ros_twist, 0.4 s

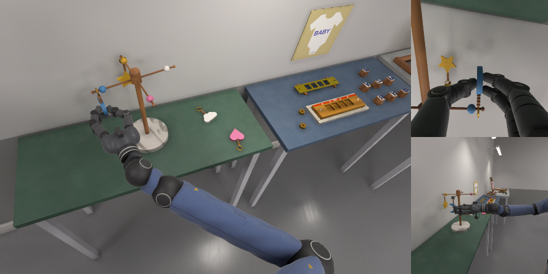R 716 128 241, 70 71 -3, -71 70 2, 7, tips 0 -15 176, 15 14 178, -15 15 178. Base. Camera 247 -264 862, 59 7 -80, 21 -98 6

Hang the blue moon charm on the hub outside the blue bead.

twist: {linear: {x: -0.011, y: -0.013, z: -0.001}, angular: {x: 0.00, y: -0.02, z: 0.14}}
gripper: {position: 0.000}
thumb: {thumb_x: 0.000, thumb_y: 0.000, thumb_z: 0.000}
index: {index_x: 0.000, index_y: -0.004, index_z: -0.001}
middle: {middle_x: 0.000, middle_y: 0.000, middle_z: 0.000}
cmd_vel: {linear: {x: 0.000, y: 0.000}, angular: {z: 0.000}}
